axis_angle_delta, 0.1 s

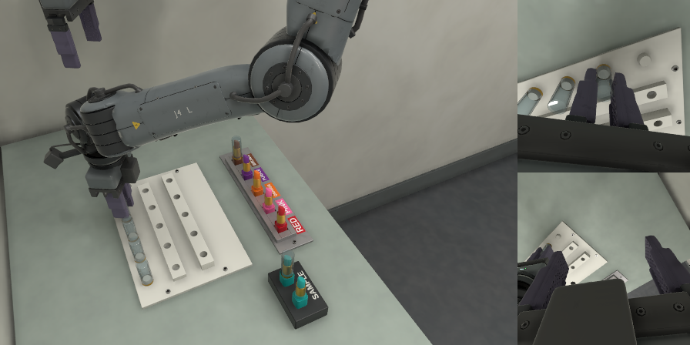R 534 22 264, 0 0 -100, 0 -100 0, 94. L 438 219 43, 1 0 -100, 3 -100 0, 19. Base. Camera 108 760 668, 9 -72 -69, -99 -11 -1

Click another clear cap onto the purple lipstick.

left position: -0.1 -0.1 0.7; gripper: 0.0
